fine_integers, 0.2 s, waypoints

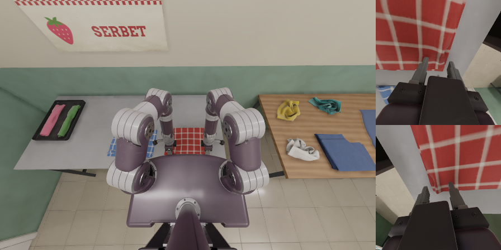R 271 -136 834, -17 -4 -98, 99 -1 -17, 50. L 271 127 834, -17 5 -98, -99 0 17, 50. Base. Head 0 62. Camera 9 0 1717, 47 0 -88, 0 -100 0
27061,-13613,83441,-21572,-21457,2313,4975,27066,12739,83417,21552,-21541,-2371,4967,0,0,0,9,10834

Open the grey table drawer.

26892,-13624,85286,-21671,-21560,1952,4976,26894,12747,85260,21653,-21644,-2009,4967,-5,3,0,12,10832
